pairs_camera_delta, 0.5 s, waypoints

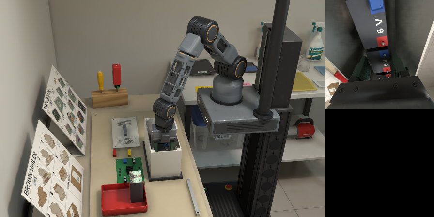R 3 161 1647, -2 85 52, 99 -6 13, 55. Base. Camera 1920, 2 -85 -52

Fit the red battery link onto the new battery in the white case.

position x=-23 y=-65 z=-27 rotation rx=-0.1 ry=+0.0 rz=+0.0 grip=-25
